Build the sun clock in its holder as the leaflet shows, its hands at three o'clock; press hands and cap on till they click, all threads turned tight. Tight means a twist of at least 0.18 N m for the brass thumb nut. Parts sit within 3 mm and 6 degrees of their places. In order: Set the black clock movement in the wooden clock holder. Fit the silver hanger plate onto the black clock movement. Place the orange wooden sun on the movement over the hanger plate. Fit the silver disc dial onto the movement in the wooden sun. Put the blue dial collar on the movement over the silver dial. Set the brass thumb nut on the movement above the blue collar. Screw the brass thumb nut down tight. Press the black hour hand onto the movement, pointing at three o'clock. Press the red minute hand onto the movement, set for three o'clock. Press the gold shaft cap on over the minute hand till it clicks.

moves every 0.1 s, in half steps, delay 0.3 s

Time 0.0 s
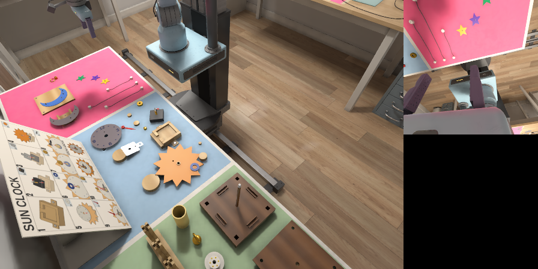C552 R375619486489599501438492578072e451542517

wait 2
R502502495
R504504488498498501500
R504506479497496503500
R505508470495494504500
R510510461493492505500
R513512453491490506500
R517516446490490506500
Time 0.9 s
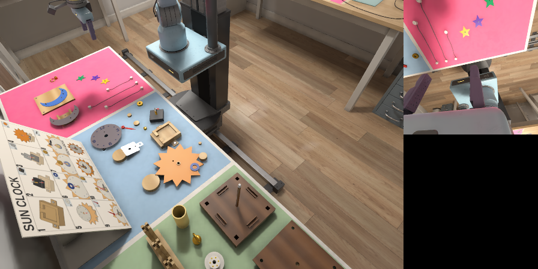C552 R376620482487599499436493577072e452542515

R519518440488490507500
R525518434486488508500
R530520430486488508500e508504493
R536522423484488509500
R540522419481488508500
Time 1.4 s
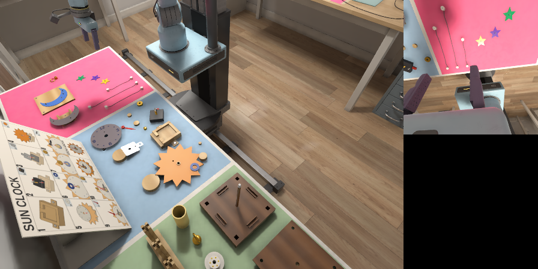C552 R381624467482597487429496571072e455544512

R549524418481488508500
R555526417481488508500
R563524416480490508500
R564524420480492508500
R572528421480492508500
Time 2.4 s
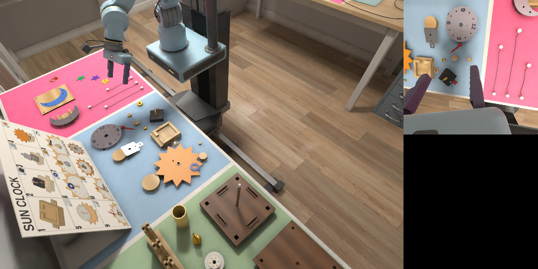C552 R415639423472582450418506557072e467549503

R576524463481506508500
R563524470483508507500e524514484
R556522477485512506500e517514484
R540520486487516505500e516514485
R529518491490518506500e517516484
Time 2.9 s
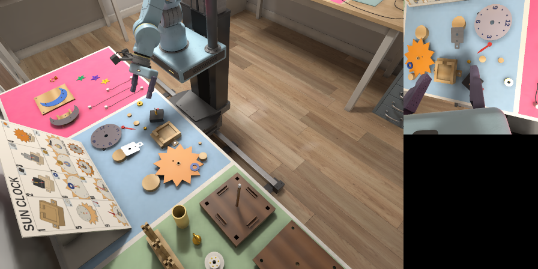C552 R433645413465572440420511559072e474553499

R517516493491522506500e517516482
R508514499493524503500e514516481
R502514504494524502500e510514483
R496516506499524503500e510516483
R492518507501526502500e510518481
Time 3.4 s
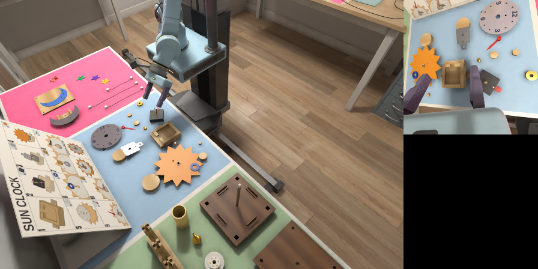C552 R440650411450564441432514572072e478557494

R493516509501526502500e507516484
R493518514500526500500e507516484
R493518516502524499500
R497520519504524500500
R499522518506524500500
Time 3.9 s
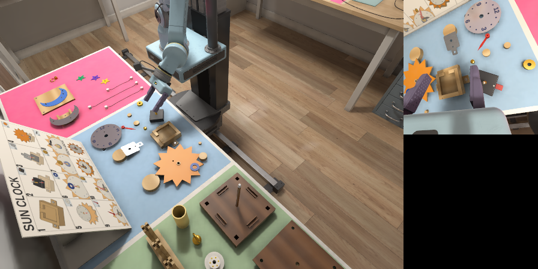C552 R438655414436563456453513587072e480562490

R501520519506522498500
R500520522507520497500
R504520520507518497500
R505518517507518497500
R506518519507516497500
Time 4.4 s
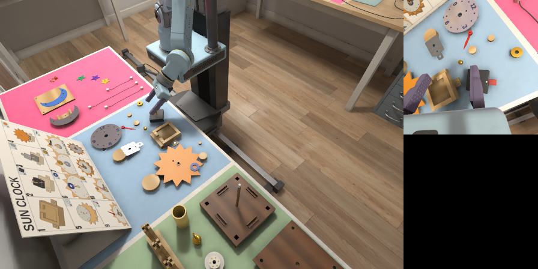C552 R438660419430566472470509595072e481565486

R507516517507514497500e508510493
R506514515506512498500
R507512512505510496500
R507512512505508496500
R505510511504506498500
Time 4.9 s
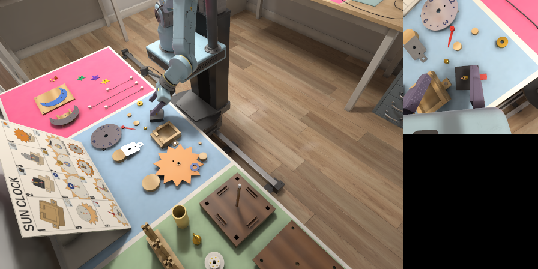C552 R439665423429569486485503599072e483568483

R505508507504506498500
R504504505
R501502502
hold
hold
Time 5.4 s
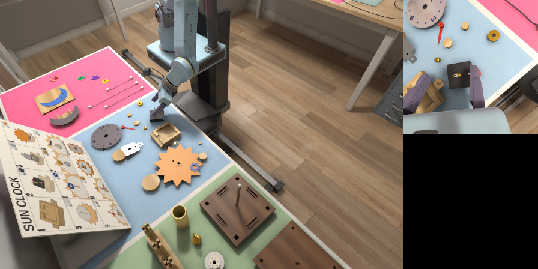C552 R441667426430571493490500600072e482569482

R501522497500502500495
R500542496500504500493
R500542496
R501530497
R500524496
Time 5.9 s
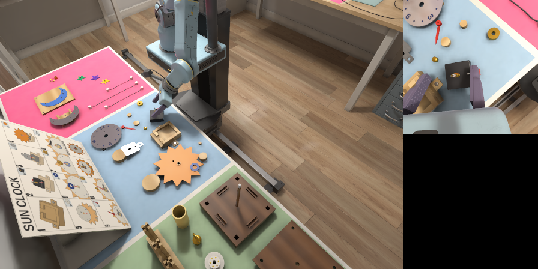C552 R441673425429571495492500600065e483572480

R500520496
hold
hold
R500500500500500500482
hold
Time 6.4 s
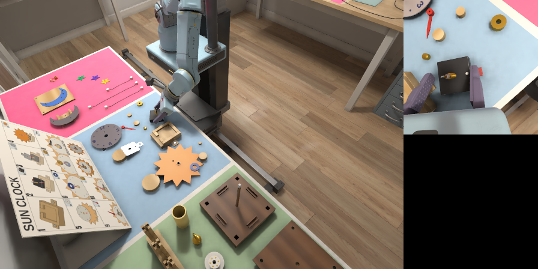C552 R441678425429571494492500600065e485577476

hold
hold
hold
hold
R500498500500500500490
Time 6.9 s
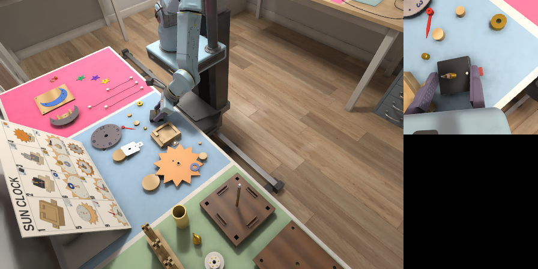C552 R441678425429571495492500600055e485577476

R500488500
R500478500
R500470500
R500466500
R500478500
R500492500
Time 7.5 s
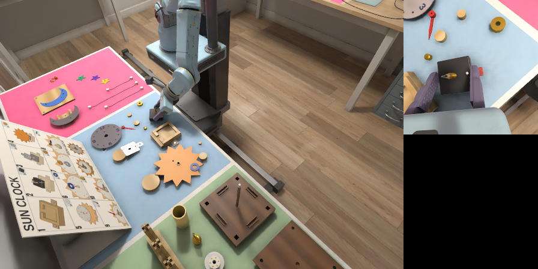C552 R441674425429571495492500600054e484574478

hold
hold
R504488483508476488500
R506476467518452475500
R506476461519442473500
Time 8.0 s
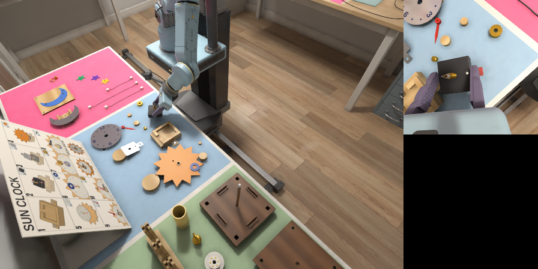C552 R441671425429571495492500600054e483572480

R509488459516438476500
R509494459512436478500
R508496460511434478500
R509496459508434482500
R512498461504434483500
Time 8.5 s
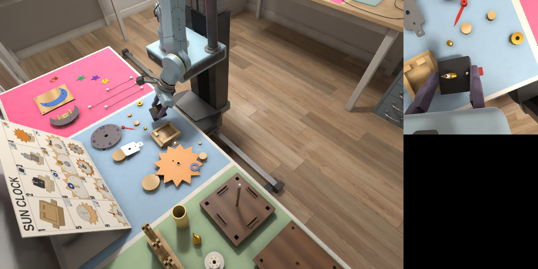C552 R443667416451584478448492585054e464563483

R510498461498432486500
R509500459495430487500
R510500461493432488500
R510502461489434489500
R510502461483434490500
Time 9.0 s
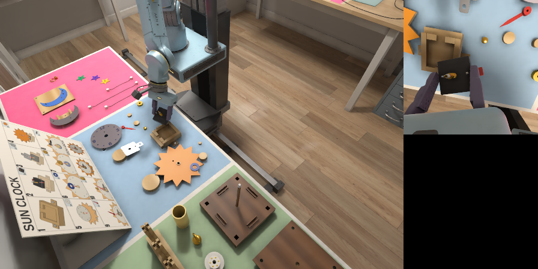C552 R446666405484591461407500538054e441563482

R512502461479432491500
R508502462475436493500
R509504464472438494500
R508508467470444495500
R507514469471450497500
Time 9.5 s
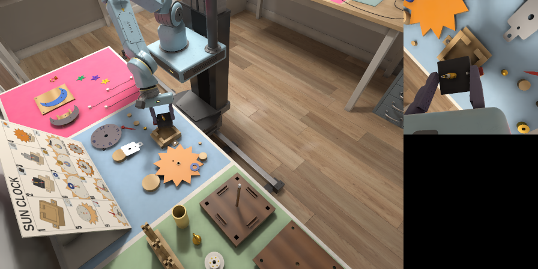C552 R449666394523583449405508470054e410577480

R505510476478466498500
R502504488490486497500
R502500499
hold
hold
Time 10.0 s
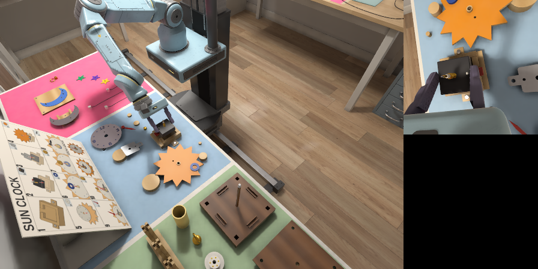C552 R451668387545571445422500437054e389601479

R501504502
R501512502
R501516502
R501516502
R500512500500502500500
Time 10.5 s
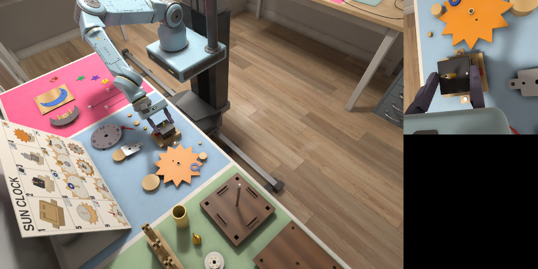C552 R451669387545570445423500437054e389601479

R500510500
hold
hold
R500502500
R500506500
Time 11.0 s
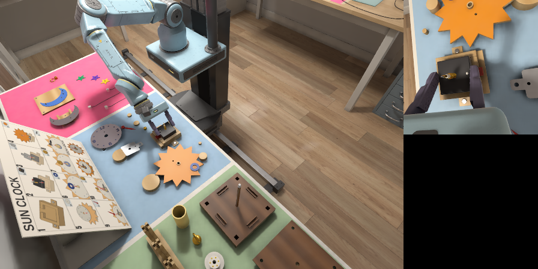C552 R451672387545570445422501437054e390601478

R500510500
R500508500
hold
hold
R498504501500500500510
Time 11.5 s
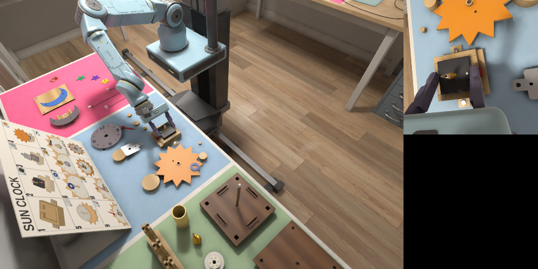C552 R451673387545570445422501437054e390602478

hold
hold
hold
R502496499
R498490496
R496472495500500500507
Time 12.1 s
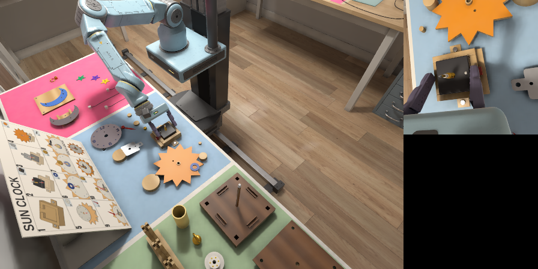C552 R451674387545570445422501437064e390602478

R494452496
R497452497
R499472498
hold
hold
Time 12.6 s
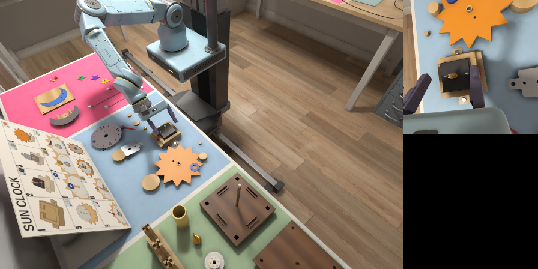C552 R450666387545570445422501437072e388600480

hold
R491480495500484515493
R484458492500468532488
R479462491501458539500
R482480492502454538497
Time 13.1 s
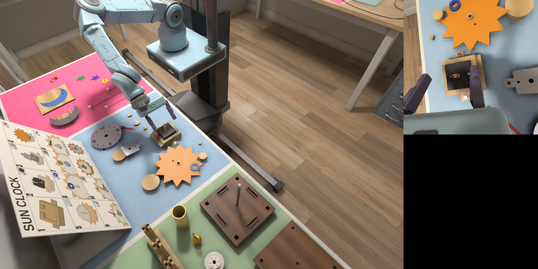C552 R449662386544574448428495431063e388601480

R481492490504450537500
R481496490504450537497
R479502491505448535500
R479504491507448532496
R479508491508446529500
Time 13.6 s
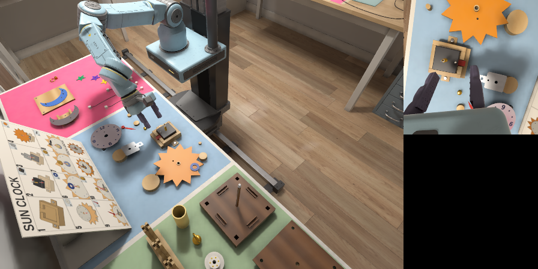C552 R444657384535587466465478409053e392605475

R481512490511446526497
R479518491512444523500
R480522493511444521495
R479530491512444519500
R481540490513444516500
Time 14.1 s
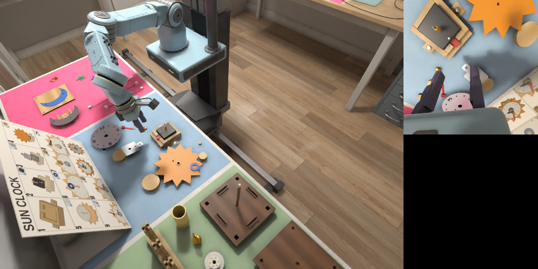C552 R438660381523597488520483403046e403611465

R484554493512456513500
R488560498510470509500
R493542499506484504500
R497514499
hold
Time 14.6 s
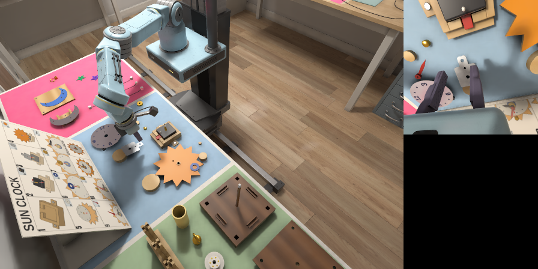C552 R433672380512599507562498421041e416622457

hold
R497518503503502501489
R493536505504502500488
R493536505
R494522507
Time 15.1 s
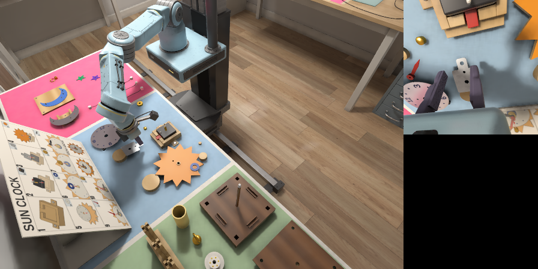C552 R433675380511599508563500422041e416624456

R497510503
R498504501
hold
R500498500500500500485
hold
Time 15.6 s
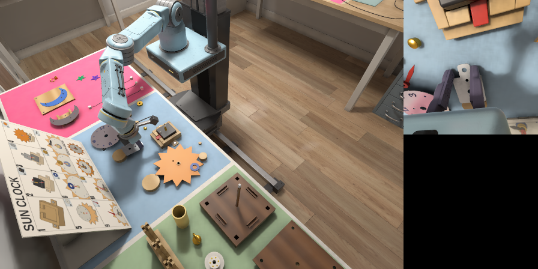C552 R432680381511599510562500422029e414627456

hold
hold
hold
R500500500500500500493
R500500500500500500504
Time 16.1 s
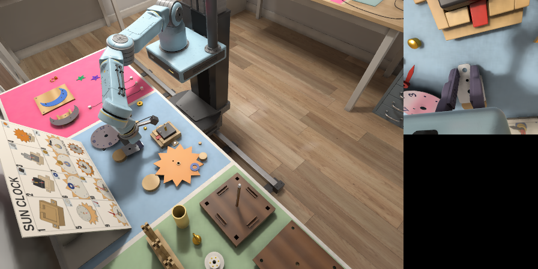C552 R432680381511599510562500422019e414627456

R500490500
R500478500
R500468500
R500468500
R500478500
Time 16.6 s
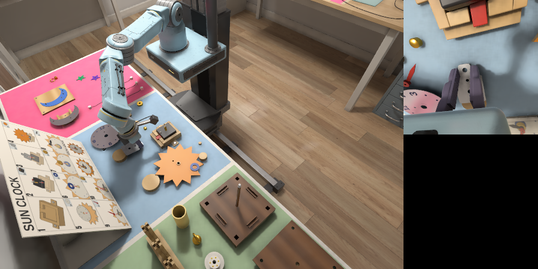C552 R432677381511599509562500422019e415626457

hold
hold
R500500500
R500498500500496500500
R505492502496474502500
R509484505490450502500
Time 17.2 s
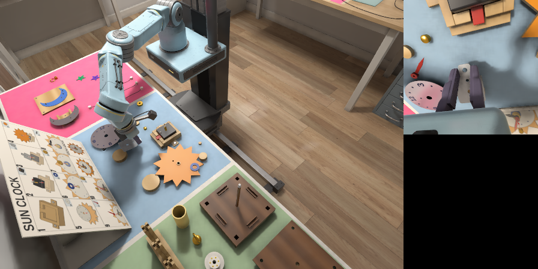C552 R432673381511599510562500422019e415623457

R509482505488438503500
R509482505488436503500
R510486504491436504500e484502509
R510486504491436506500e489504505
R510488504491438506500e488504503
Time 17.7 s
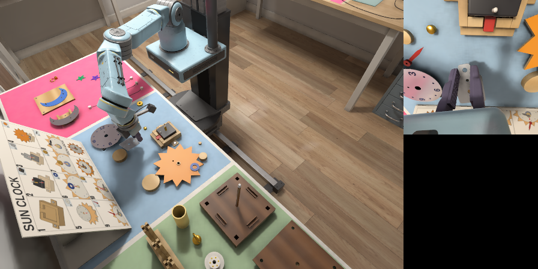C552 R433670382507600506587497450019e412621458

R509486505492438507500e487504505
R509488505494436507500
R511490506497436508500
R511490506495436509500
R510490504495436509500
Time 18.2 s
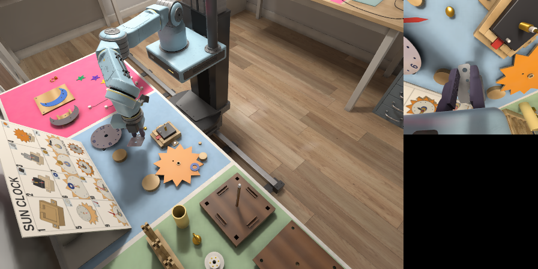C552 R436666383499600500600501509019e409622459

R509490505497438510500
R510492504500436511500e499514498
R510492504501436513500e501516497
R510494504501438513500e499516498
R509492507501438513500
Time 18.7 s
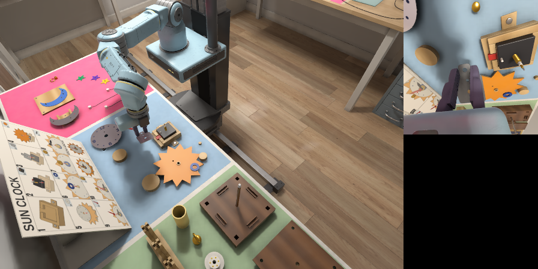C552 R439663384492600494576510564019e407624460

R509496507503438512500e497524499
R510496504503442512500e509558490
R510498504503448512500
R509498505503450514500
R508498503506448515500
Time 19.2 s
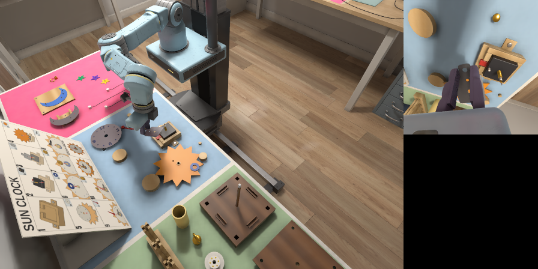C552 R441662386486598489526515595019e408632459

R508500503505460511500
R506500504502480506500
hold
hold
hold
